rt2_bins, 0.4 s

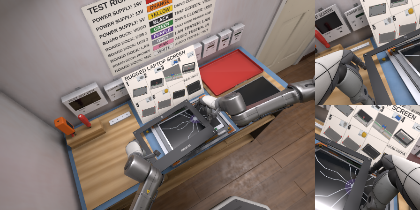R 680 -44 875, 0 20 -98, 100 2 0, 68, tips 9 -8 133, 18 105 136, 7 47 80, -11 43 71. L 649 316 875, 3 -21 -98, -99 -15 0, 66, tips 9 6 134, 17 -104 136, 6 -47 80, -11 -44 71. Base. Camera 335 300 1726, 51 -17 -85, -46 -88 -10

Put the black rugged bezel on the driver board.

0 135 196 127 125 128 139 122 128 126 127 127 128 127 128 128 128 128 128 128 119 194 127 131 129 139 128 128 131 127 127 128 128 128 128 128 128 128 128 128 128 128
